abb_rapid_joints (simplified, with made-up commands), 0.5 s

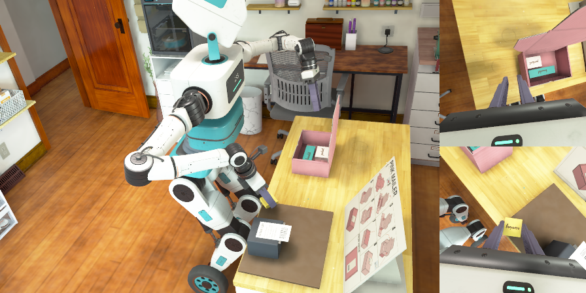R joints 103 100 -117 139 -101 58 -3, 333 -304 831, 30 28 -91, 67 -74 0, 47. L joints 70 61 -59 125 -95 86 59, 426 196 924, 24 -26 -94, -5 -97 25, 26. Torso joints 304. Base. Camera 641 -1372 1846, -33 75 -57, 94 33 -11
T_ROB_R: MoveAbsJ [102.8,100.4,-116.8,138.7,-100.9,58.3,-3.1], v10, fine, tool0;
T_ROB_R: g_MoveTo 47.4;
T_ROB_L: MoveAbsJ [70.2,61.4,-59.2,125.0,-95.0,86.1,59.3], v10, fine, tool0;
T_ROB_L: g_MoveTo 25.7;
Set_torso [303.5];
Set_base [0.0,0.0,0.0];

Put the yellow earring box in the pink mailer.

T_ROB_R: MoveAbsJ [109.1,86.4,-103.6,135.9,-90.7,69.6,14.0], v300, fine, tool0;
T_ROB_R: g_MoveTo 39.6;
Set_base [-0.1,0.0,0.0];
